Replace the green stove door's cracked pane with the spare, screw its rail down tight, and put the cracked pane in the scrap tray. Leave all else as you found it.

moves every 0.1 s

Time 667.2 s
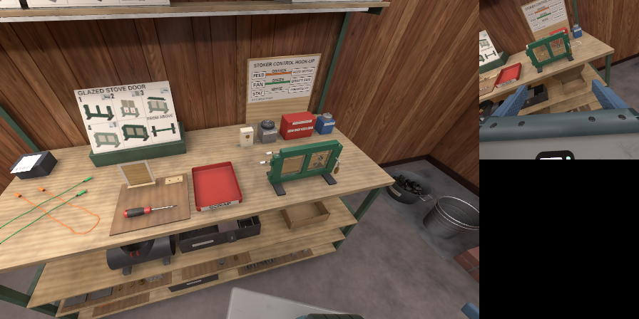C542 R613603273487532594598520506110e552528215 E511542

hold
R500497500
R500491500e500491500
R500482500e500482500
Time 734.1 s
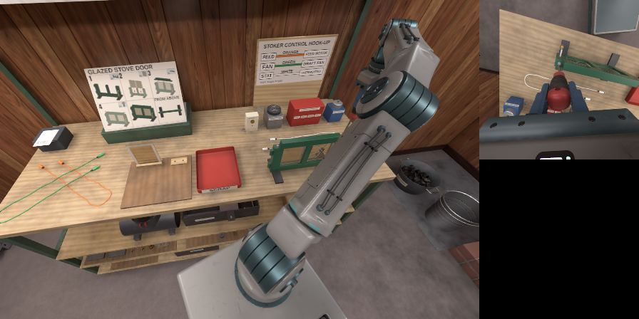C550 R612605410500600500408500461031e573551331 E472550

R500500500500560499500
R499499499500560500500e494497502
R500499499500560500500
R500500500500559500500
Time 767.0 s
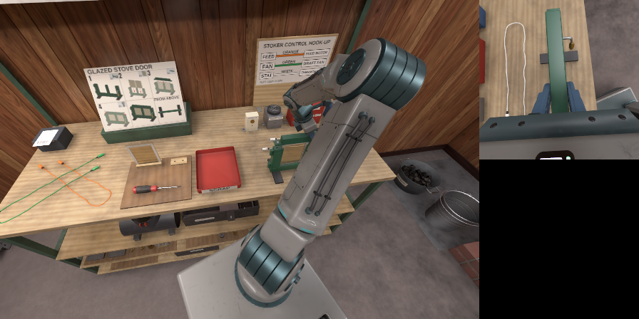C550 R577639403549587508516500401026e555537327 E472550

R485475514
R473483526e494508517
R463493538
R462501540
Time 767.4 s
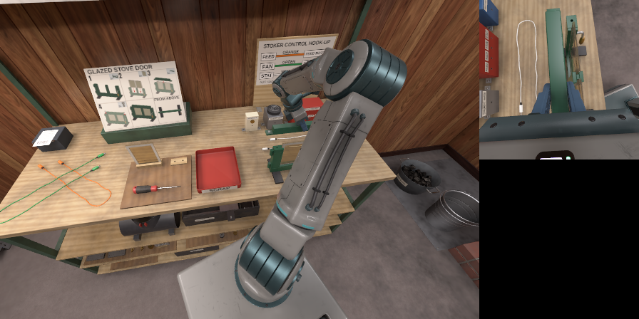C550 R566635414549587507516500401026e553539332 E472550

R464512536
R469524530
R480537519
R490546509e501528525
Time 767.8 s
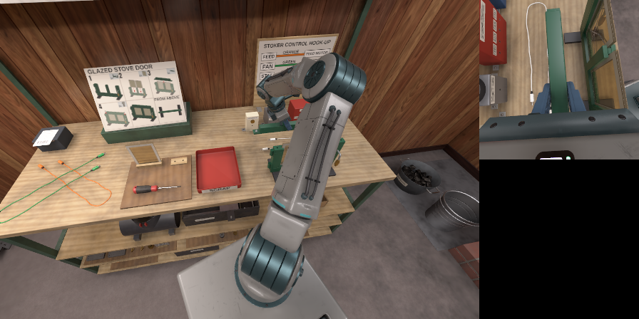C550 R556647425550586507516499401026e549550346 E472550

R498551501
R500552499
R500552498
R498551498
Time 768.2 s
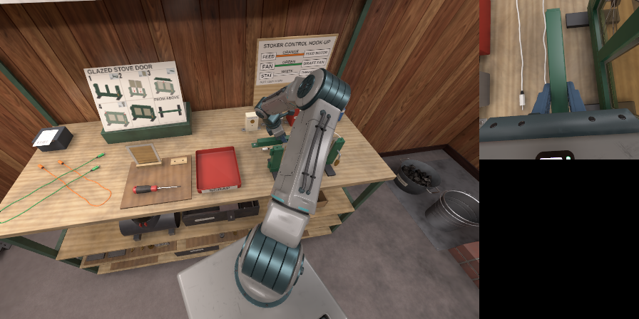C550 R556670426550587508516500401026e549562356 E472550

R499545497e502529517
R499537498e502526514
R500526498
R500517498
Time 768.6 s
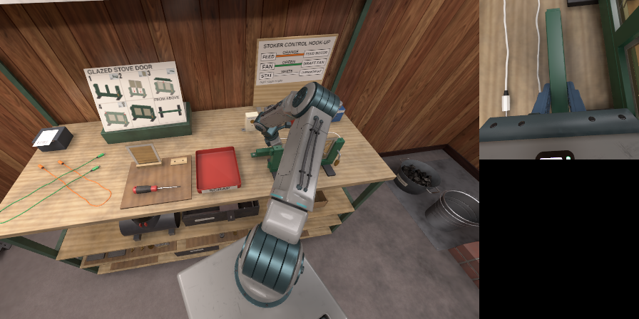C550 R556686426549587508516500401026e550573362 E472550

R499510498
R499505498
R499501499
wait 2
R499496500
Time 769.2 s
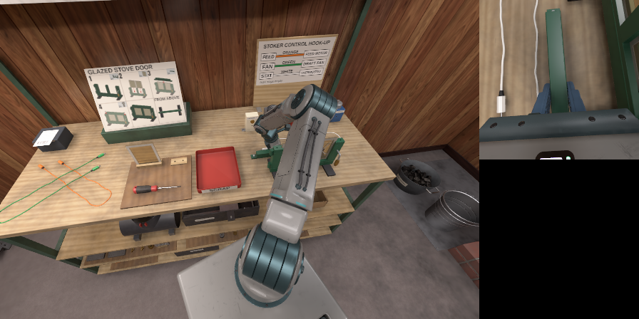C550 R556689426549587508516500401026e550575363 E472550

hold
hold
hold
R499495499
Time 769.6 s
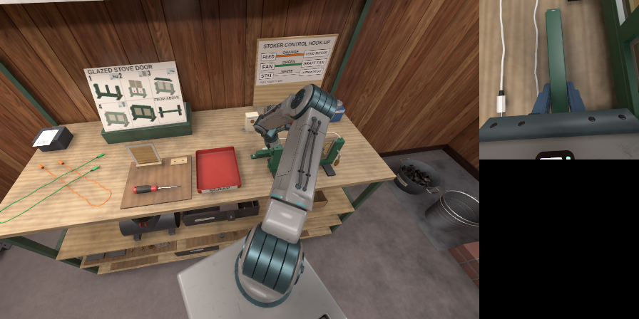C550 R556688426549587508516500401026e549575363 E472550

hold
hold
hold
R500499500500500500520
hold
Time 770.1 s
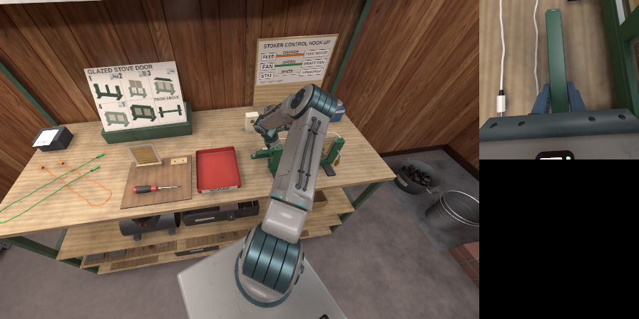C550 R556688426550586508516500401040e549575363 E472550

hold
hold
hold
hold
hold
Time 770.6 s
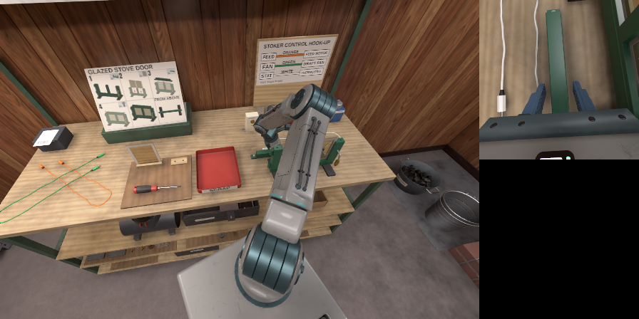C550 R556688426550587508516500401046e549575363 E472550

R500487499
R500472499
R500456500
R500450500e502469482
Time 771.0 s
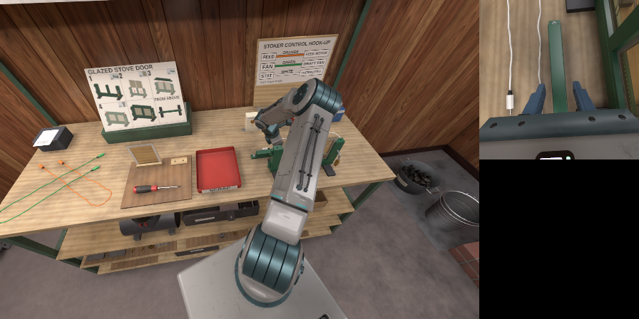C550 R556679426549587508516500401046e549568360 E472550

R500445500e502468480
R501444499e501469479
R500444499500500500500e499471479
R502444499500500501490e500473478
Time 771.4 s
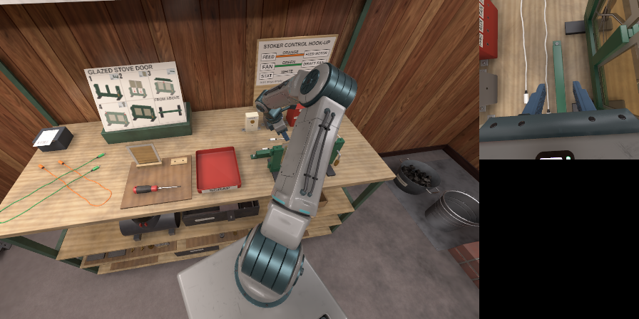C550 R556656426549587508516500401046e550556352 E472550

R510448495499500504500e506475474
R521455490498501507500e515478471
R533471483498501512500
R541486479497500516500
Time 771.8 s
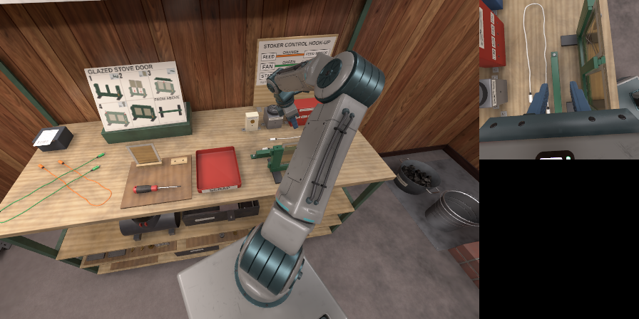C550 R563638422541591507516500401036e555547340 E472550

R546498476497500518500
R546502476497500519500
R545504475497500518500e543513473
R543503476497500517500
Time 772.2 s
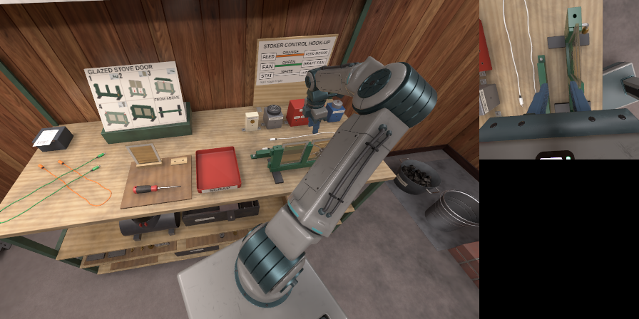C550 R581638412517599503516500401036e571548328 E472550

R537502480497500515500
R528501485498500512500
R515501492
hold
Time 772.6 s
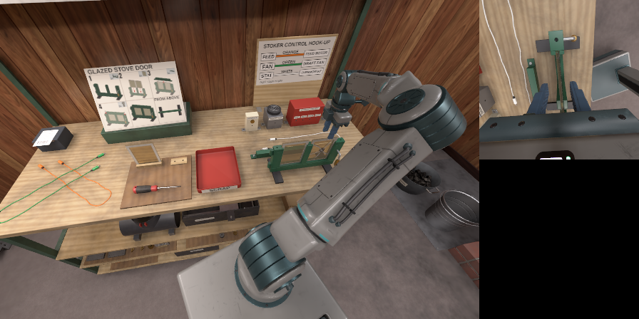C550 R593638406500600501516500401036e581553322 E472550

hold
hold
hold
R497512499499501501494
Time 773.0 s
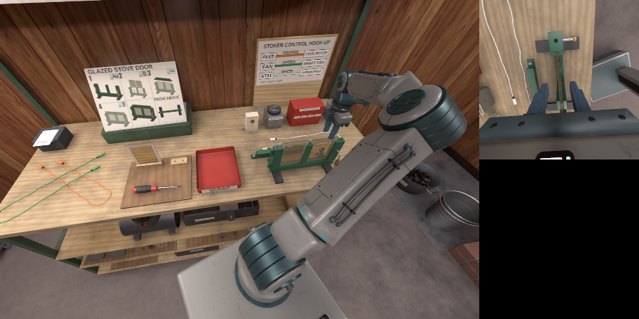C550 R593638406501600500516500401036e581553322 E472550

R494523499
R495528499
R498523500
R500518500
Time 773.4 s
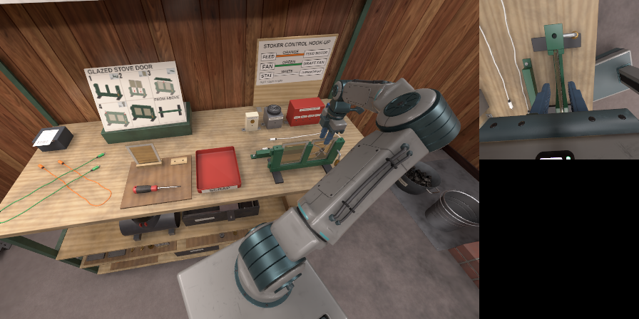C550 R592648406500600499516500401030e582557324 E472550

R500514500
hold
hold
R500499500
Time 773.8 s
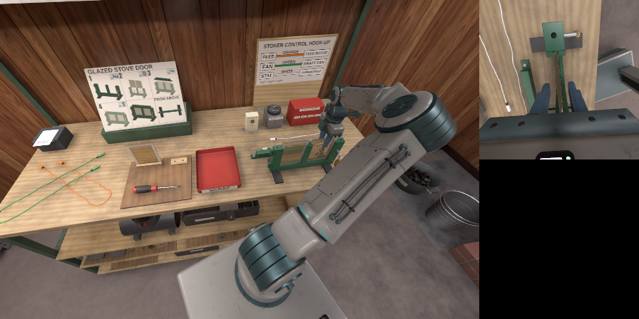C550 R592651406500600499515500401030e583558325 E472550

R500500500500500500470
hold
hold
hold
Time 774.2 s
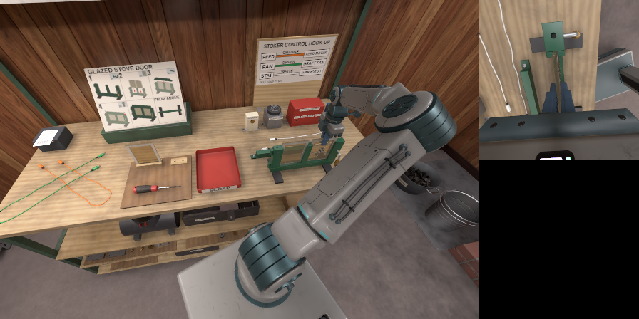C550 R592651406500600500516500401005e583558325 E472550

hold
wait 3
R500489500
R500477500
R500460500e494486491
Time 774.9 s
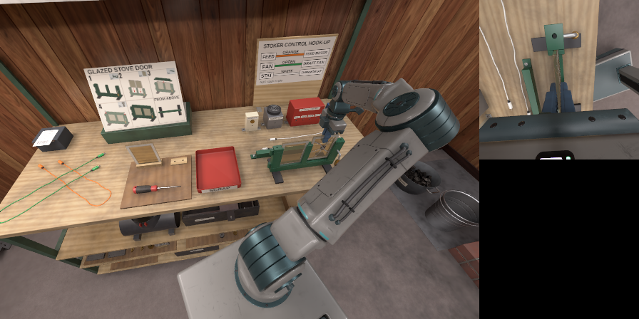C550 R592646406500600499516499401005e582556324 E472550

R500451500e493484490
R501443500e490481490
R500441500e487482492
R500440500e487484494
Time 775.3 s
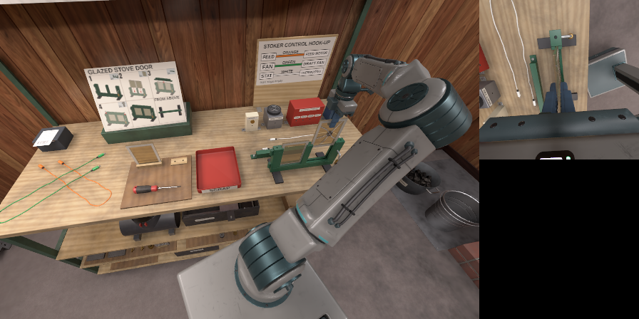C550 R592623406500600500516500401005e578549321 E472550

R497442500
R482451502503501500500
R463464503506501500500
R445482503508501500500
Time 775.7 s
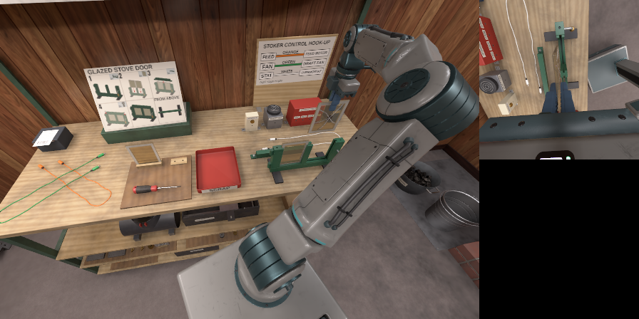C550 R582605406500600505515505401005e572542317 E472550

R435496504509501500500
R431505504509502501500e477479487
R430506505510502501500
R431506504510502501500
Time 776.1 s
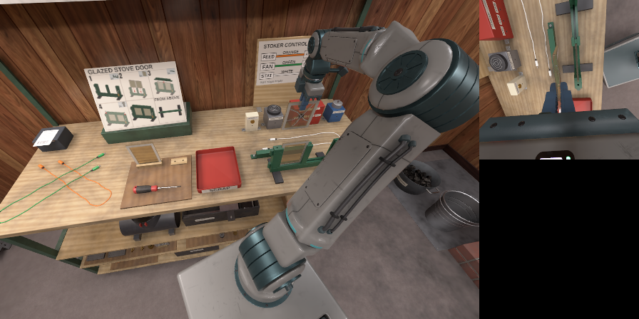C550 R555607408499598518512518402005e561532312 E472550

R430505504510502501500
R430505504510502501500
R431507503510502501500
R434513501511502501500
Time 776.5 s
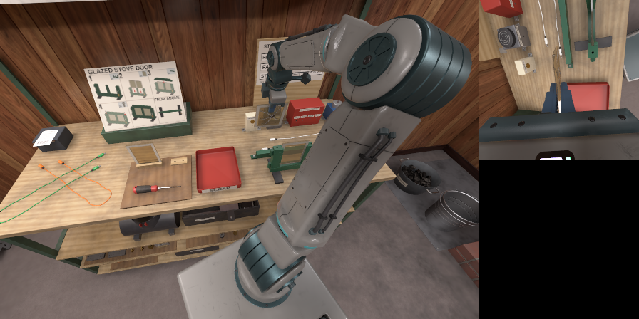C550 R526610410499595532509532406005e548526310 E472550

R438518499511502501500
R448522496511501501500
R457524494510501501500
R464528493510502501500
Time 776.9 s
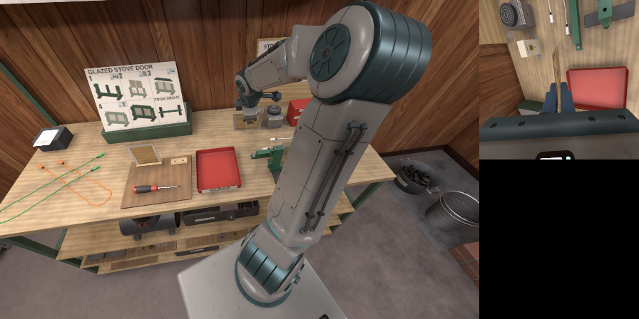C550 R506620408499589546506546411005e536523311 E472550

R467529492510502501500
R471528492509502501500
R476525492508501500500e474501509
R478524492507501500500
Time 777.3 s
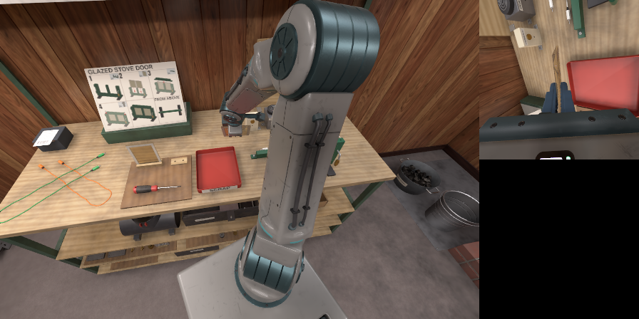C550 R495631405500583556504556417005e524522314 E472550

R479524492507501501500
R478524492507502501500
R477525492508502501500
R473528492509502501500
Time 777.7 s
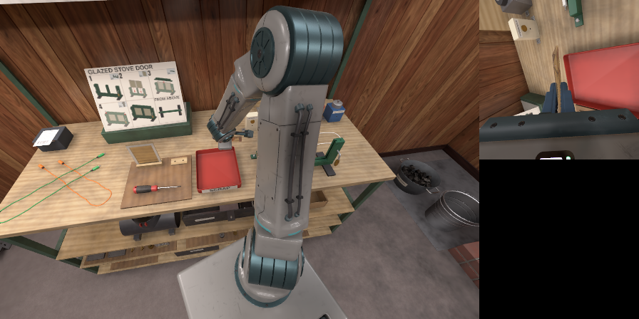C550 R486642402500577564502564423005e519525321 E472550

R469531491510501501500
R468532490510501501500
R470530491510501501500
R475526491508502501500
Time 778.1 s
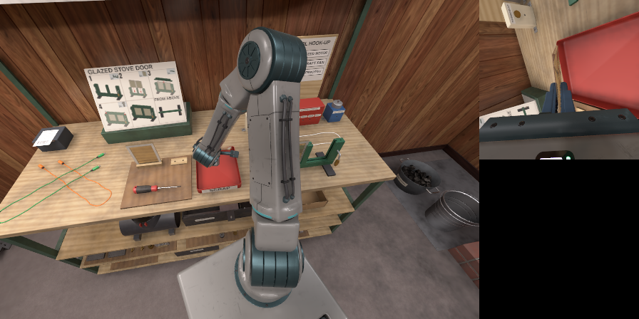C550 R474655398501567574500574433005e514536339 E472550

R482518493506501501500
R492508497
R499501499
hold
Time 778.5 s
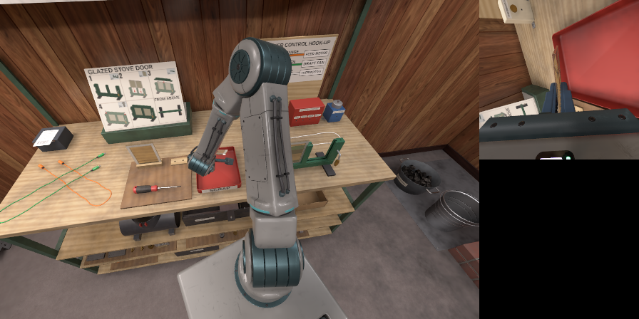C550 R470658397501565576499576435005e510542346 E472550

hold
R500513500501500500500
R500525500
R500530500
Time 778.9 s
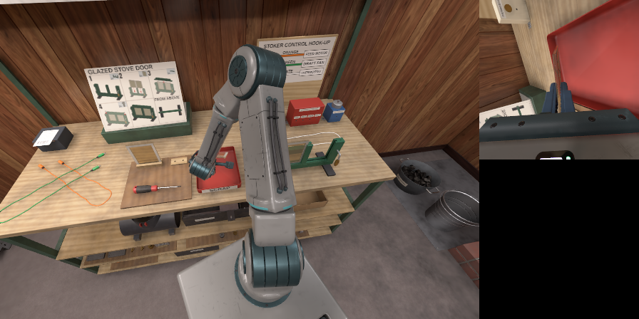C550 R470665397501564576499576436005e510546350 E472550

R500524500
R500517499501500500500
R500511500
R500506500
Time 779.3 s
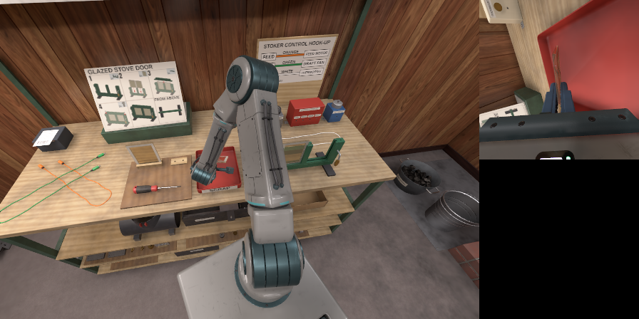C550 R470671397501564577499577436005e508554356 E472550

hold
hold
R500499500
hold
R500499500500500500510
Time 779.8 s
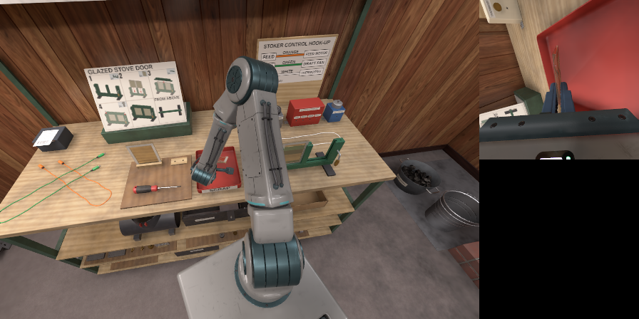C550 R470672397501564577499577436005e508555357 E472550

R500499500500500500508
hold
hold
R500503497500500500504
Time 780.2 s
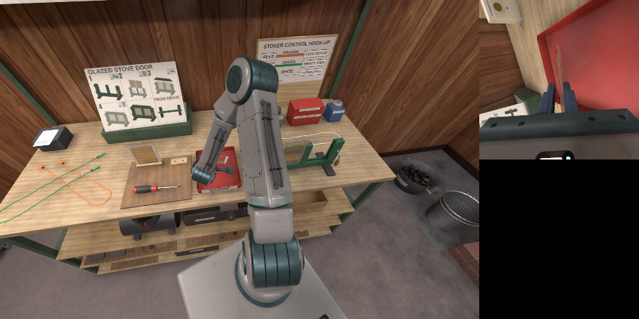C550 R470671397501564577498577436013e508554357 E472550

R500509492
R500514487500500500504
R499516485
R499516485500500500503
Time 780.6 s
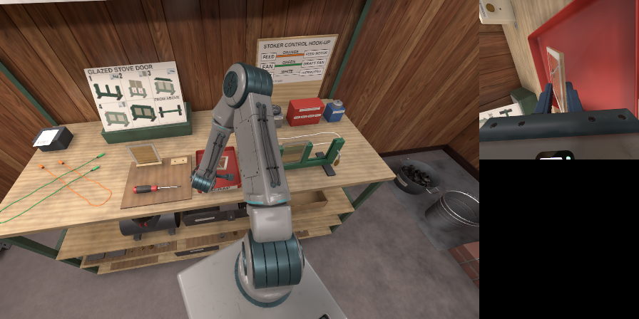C550 R470677392501564577499577436024e505559360 E472550

R500517485
R500515486
R500513487
R500509488
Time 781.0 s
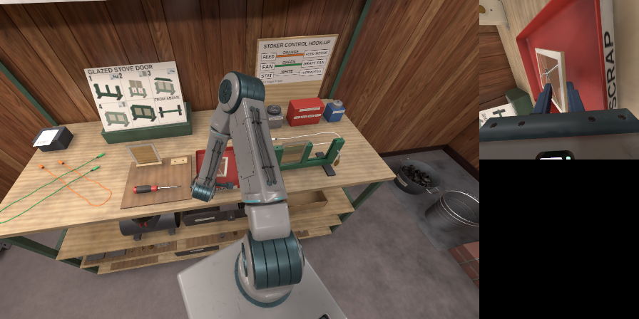C550 R470683386502564577499577436024e502566363 E472550

R500507489
R499504492
hold
R500500499
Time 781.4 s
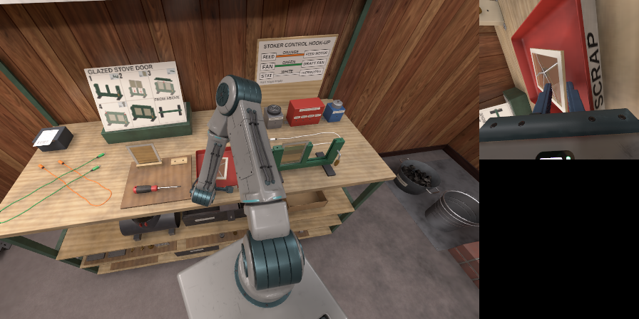C550 R470684384502564577499577436024e500568364 E472550

hold
hold
R500496495
R500491489
R499480488e503481491
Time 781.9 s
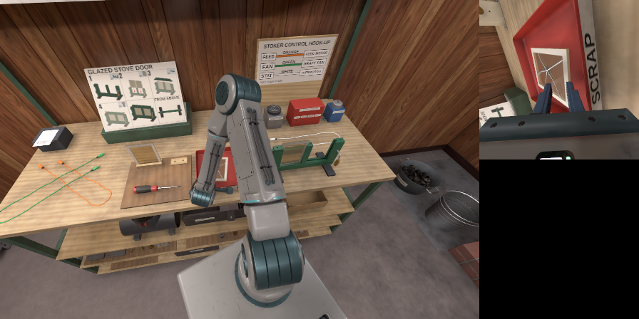C550 R470682381502564577499577436024e500567363 E472550

R497468492498500500500e509466481
R489459498492499499500e516447467
R480455503487498498518e518439455
R472455508484497498500e516444452
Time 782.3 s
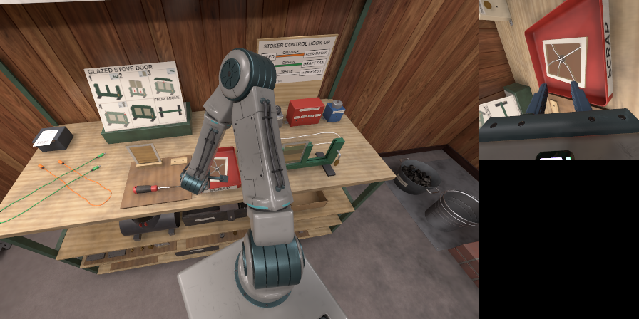C550 R464665381501573569501569427042e505549352 E472550

R466459512482497499500e510457457
R459463518480497499500e505475473
R452467523480496499500e503494494
R447471526480496499500e502513515
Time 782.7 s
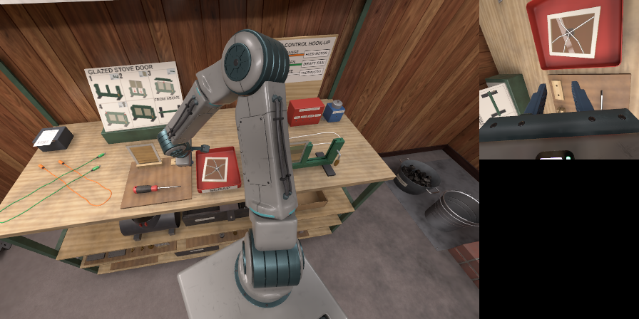C550 R447651388500588547506547412042e508537340 E472550

R446476526480496499500e497528530
R442482524481496499500e486539537
R439488521482496499500e472546537
R436497518484497499500e458551531
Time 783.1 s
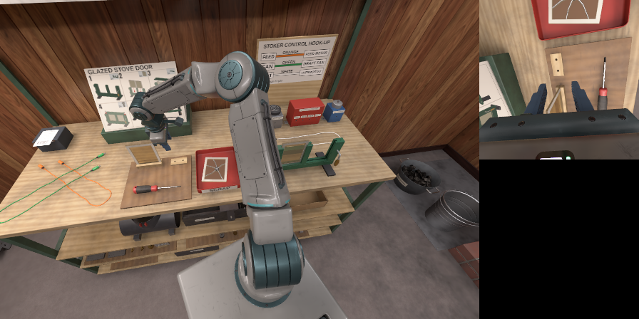C550 R423643397499598522511522403042e502552354 E472550

R435502516486497499500e447554523
R438506513488498499500e442555513
R442507511490498499500
R452507509492499500500
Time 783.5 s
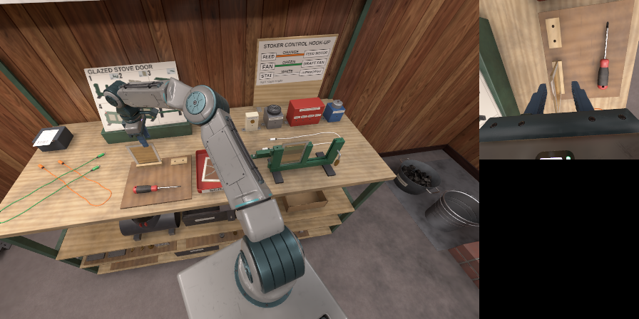C550 R399646402500600504515504401042e480574360 E472550

R463506507494499500500
R479504505
hold
hold
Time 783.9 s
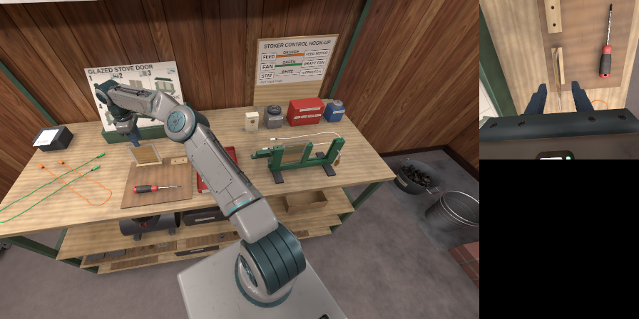C550 R391647404500600500515500401042e465586356 E472550

R501499501
R500499501500500500500
hold
R500500500
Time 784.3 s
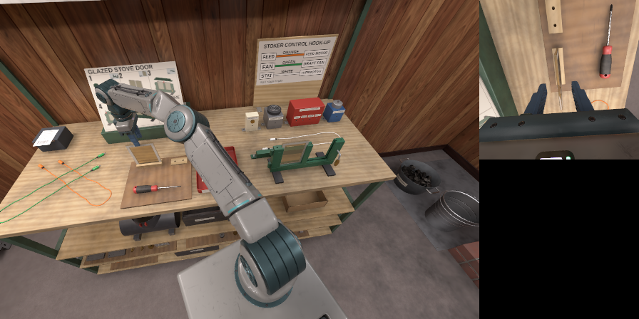C550 R391647404500600500515500401042e465585356 E472550

R499505500500500500496
R495515500
R493523500
R494526500
